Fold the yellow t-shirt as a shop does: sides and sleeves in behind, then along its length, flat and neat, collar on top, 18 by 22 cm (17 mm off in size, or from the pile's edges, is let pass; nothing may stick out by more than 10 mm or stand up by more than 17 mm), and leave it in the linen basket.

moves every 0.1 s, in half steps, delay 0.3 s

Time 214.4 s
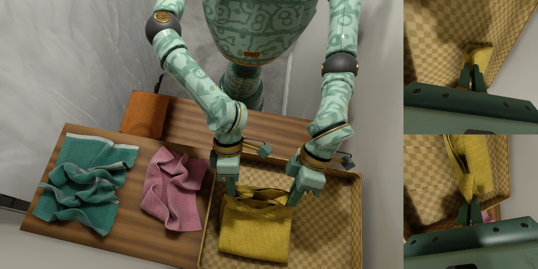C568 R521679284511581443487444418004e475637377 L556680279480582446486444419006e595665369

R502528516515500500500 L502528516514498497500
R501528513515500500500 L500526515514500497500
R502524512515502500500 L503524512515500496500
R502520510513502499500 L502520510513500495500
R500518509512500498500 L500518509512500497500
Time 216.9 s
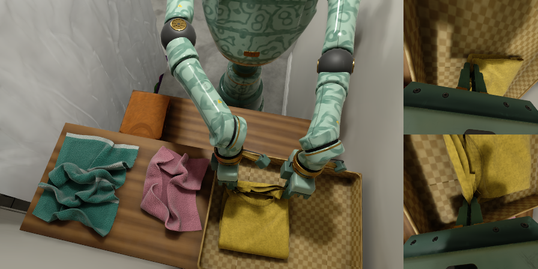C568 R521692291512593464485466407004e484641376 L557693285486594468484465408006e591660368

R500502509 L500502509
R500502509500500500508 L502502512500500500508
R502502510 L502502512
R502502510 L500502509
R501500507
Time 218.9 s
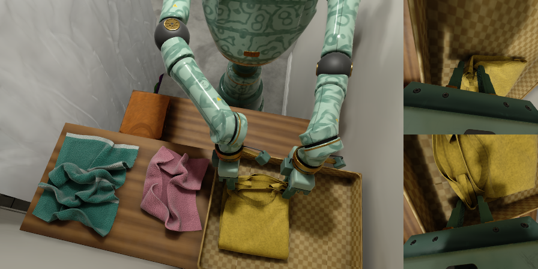C568 R522693293512593464485466407028e480641376 L557694288486594468484466407028e592665369

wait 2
R501498507503500499500 L499500506504500500500
R502498512507500499500 L501500513509500500500
R502500516512500498500 L501500518510500498500
R501500518512500498497 L503500519512500498497
R503500519512502498500 L504500517512500498496
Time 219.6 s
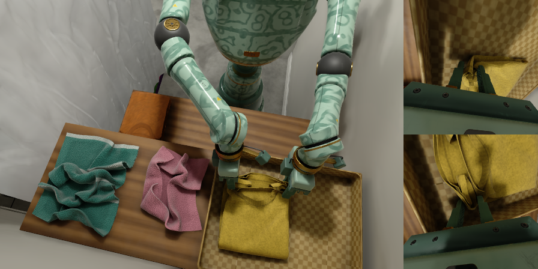C568 R522693294513593466485468406028e480641376 L558694289486594470484468406028e591664369

R503500519512500498500 L504500517512500498500
R502500516512500498500 L502500516512500498500
R501500513510500498500 L503500514510500498500
R502500510 L500498511
L499498506503500499500
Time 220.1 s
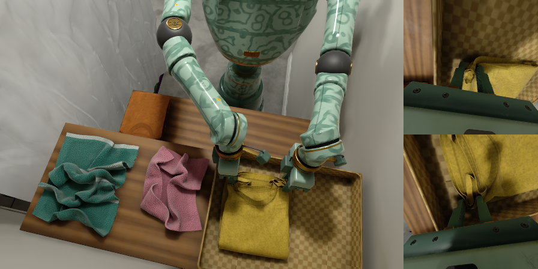C568 R523693298514596476484478404025e482641376 L558694293488597480484478404024e590662369

hold
hold
R499500506506500501497 L502500505504500500497
R500500511512500498493 L502502510512500498490
R503500512514500497500 L503502514512500497490
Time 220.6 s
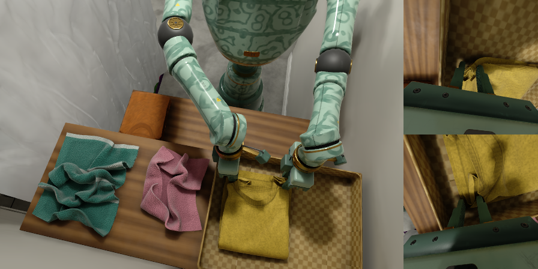C568 R523693300515597478484481403025e482641376 L558694294488598483484481403024e589661369

R503502514512500498496 L503500514510500498500
R501502513509500500500 L502500512509500500500
R502500512507500499500 L502500512509500500500
R502498510505500498500 L500498511507500499500
R499494506 L499492506503500499500
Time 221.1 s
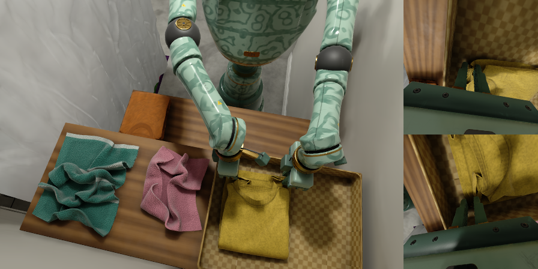C568 R523694302516598488484491402014e487641376 L559695297490599492484490402014e588656368

R499476497497500501500 L499476497496500500500
R498460490492500503506 L498460490491500500506
R497450481485500504500 L499452482486500503500
R496452474479500504506 L498452475479500504506
R496462470475500502500 L496462470476500505500
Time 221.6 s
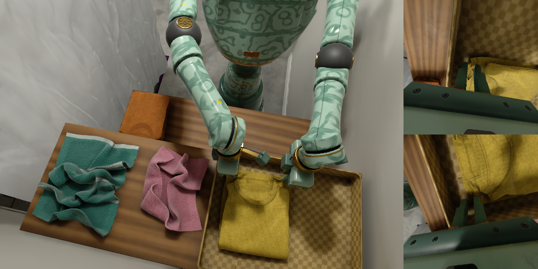C568 R523690302516598488484491402020e487639376 L559691297490599492484490402020e587653368

R498474471477500503500 L495474472477500503500
R497486481486500503500 L497486481486500503500
R501494494
R500498500498500499500
hold
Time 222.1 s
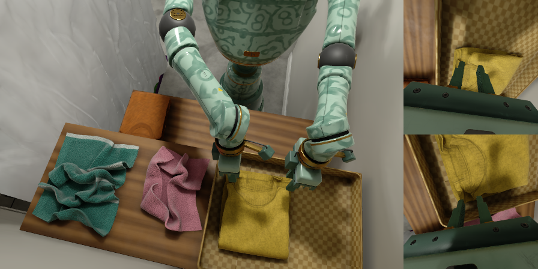C568 R522682296513595471485473405026e483635377 L558682290487596475484473405026e589655368

R499498502
hold
hold
R500516480494498498484 L498516484495502502484
R498532464489498495474 L496530470489502504474
R500542465486498496500 L496540468487500505500
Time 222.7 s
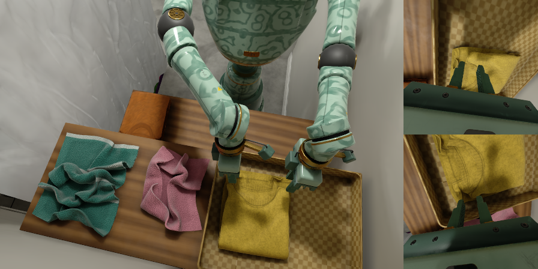C568 R522681295513595471484473405026e483635377 L558682290487596475484473405026e589655368

R500538474487500499500 L498540475488500503500
R499534487493500501500 L497534486
R500526496 L498524495
R501520498 L501518498
R500514500 L500514500
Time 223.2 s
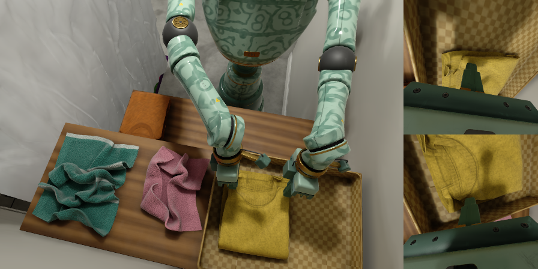C568 R522690288515591463485465408000e486642376 L557691284484593467484465408000e590658368

R500508504503500499500 L500508504
R500502509 L500502509503500499500
R503498512504500500500 L502500512505500498500
R501498513504500500500 L501498513505500498500
R501498513504500500500 L503498514504500500500
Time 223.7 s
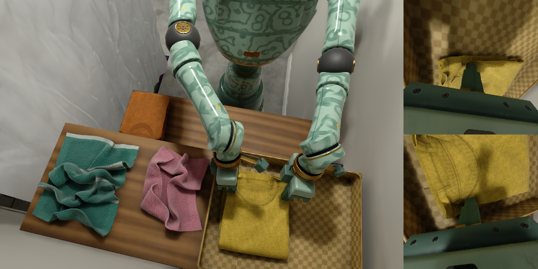C568 R522694288515592463485466407000e486643376 L557695284484593467484464408000e590660368

R501500513504500500500 L503498512504500500500
hold
L500500504
hold
hold
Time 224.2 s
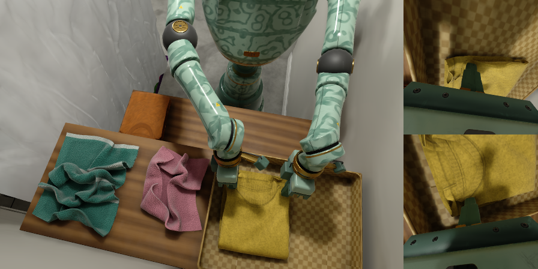C568 R522694291516593467485469406000e484643376 L557695287485594471484468406000e590661369

hold
hold
hold
hold
hold
hold
hold
L499498502
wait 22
R500502500 L500502500
R500506500 L500508500
R500510500 L500510500
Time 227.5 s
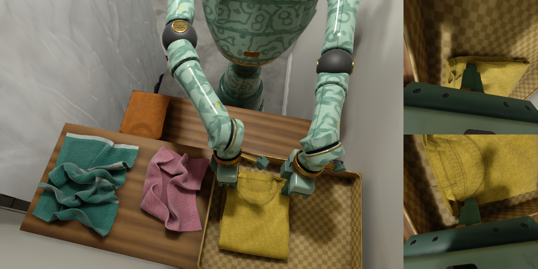C568 R522694291516593467485469406000e484643376 L557695287485594471484469406000e590661369

R501508503 L499508502502500501500
R502504505503500499500 L500504504
R500500509504500500500 L500502509504500500500
R502500512505500498500 L503502512505500498500
R501500513504500500500 L503500512505500498500
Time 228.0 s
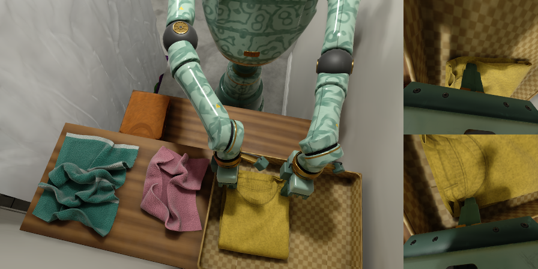C568 R522696291516593467485470406000e485644376 L557696287484595472484469406000e590661369

R501500513504500500500 L502500512504500500500
R502500512504500500500 L502500512504500500500
hold
L500502504
hold
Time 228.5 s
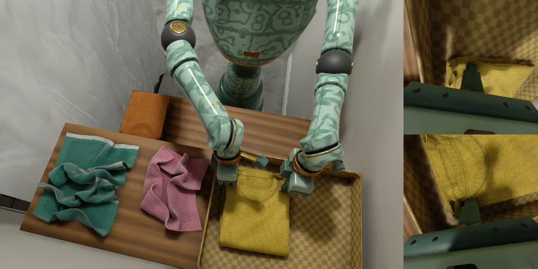C568 R523696294516594471484473405000e483643376 L558696289485596475484473405000e590662369

hold
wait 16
R501488503 L499488502
R501474503 L499474502
R500466500 L500466500
R500466500501500498510 L502468501502498501510
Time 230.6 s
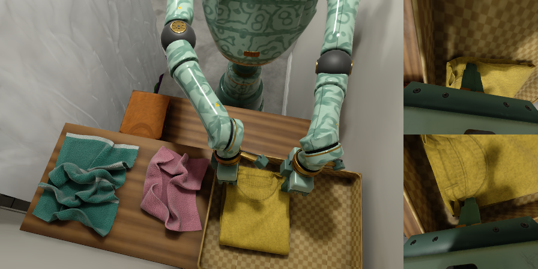C568 R523695294516594471484474405000e483643376 L558696290485596476484474405000e590662369

R500478500502506496506 L500478500503494503506
R501492498502512494509 L496490498503488508509
R502498496501518492500 L494498498503482512500
R502498494502522490504 L494498498505478513512
R501498494503524488500 L497498497506474516500
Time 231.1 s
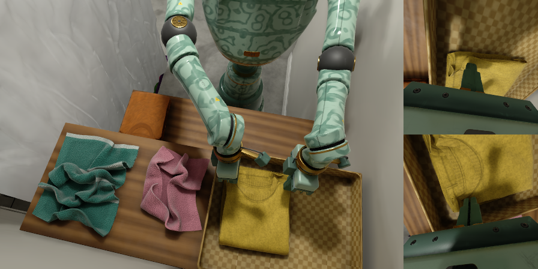C568 R523689294518594472480475405008e484640376 L557690290484596477488475404000e590657368

R502498494504526486505 L495498496506472516505
R502498494504528486500 L495498496505472518500
R502500494503526488504 L495498496505474518504
R502500494503524488500 L497498497506474516500
R502498494503524488503 L497498497507476514503
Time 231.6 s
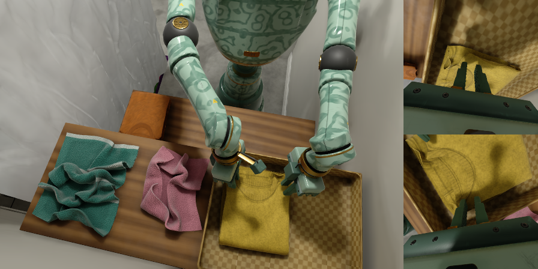C568 R523689292521593471457482411017e485641376 L556690288476594477514480403017e590656368

R502496496502520490500 L497498497505480513500
R501498498501516494500 L496500498502484510500
R501506498500510496500 L498506499501490507500
R500512500 L500512500
L500508500500500500500
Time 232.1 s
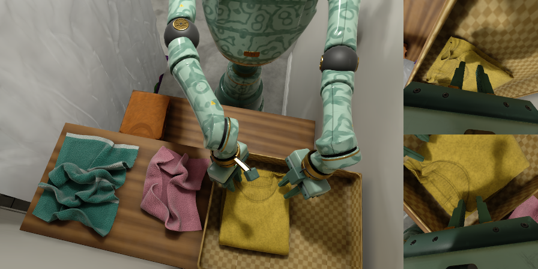C568 R524689291524592469440489421024e485641376 L555690287469592476535488407024e591657368

hold
L499498502
hold
R501500503 L501500503
R502510501 L502508501
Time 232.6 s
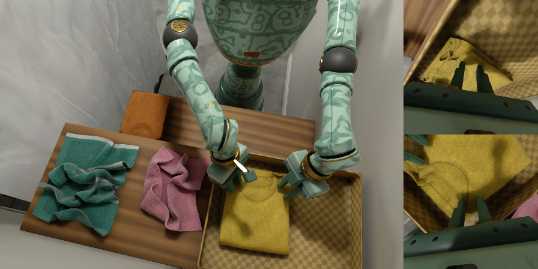C568 R524690291524592468438489422024e485642376 L555691287468592476536489407024e591658368

R500518500 L500516500
R499522502 L499520502
R499518502 L499518502
R499512502 L501514503
R501508503 L502508501
hold
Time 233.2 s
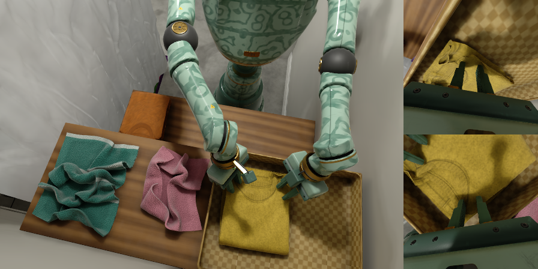C568 R524694291524592468438489422024e484645376 L555695287468592476536489407024e591661368

R500504500500500500495 L500504500500500500495
R501504498499500502500 L498504499498500499500
R502504494498500504496 L497504497498500499495
R502504494497500503500 L497504497496500498500
R501504494497500503495 L498504495496500498497
